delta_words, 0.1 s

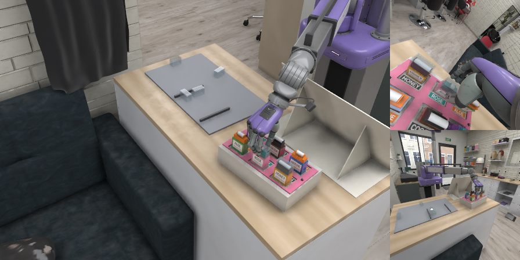R 211 845 899, -1 100 0, -75 -1 -66, 36, tips 15 22 122, 24 73 123, 6 72 123, -9 30 72, -18 31 63. Base. Camera 1869, 1 65 76, 100 -1 0

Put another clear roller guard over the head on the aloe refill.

R up 1t500500500i500500500m500500500r500501504l500501506 B500500500
